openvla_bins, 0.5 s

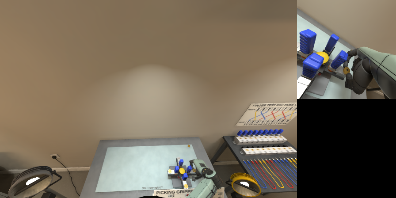R 364 567 847, 0 80 60, 9 -60 80, 2, tips 11 41 129, 35 70 131, 8 54 89, -13 49 79. Base. Camera 1071, 0 -80 -60

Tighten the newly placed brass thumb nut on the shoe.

128 128 128 128 128 128 1 136 126 127 122 130 127 128 128 128 128 128 128 128 128 128
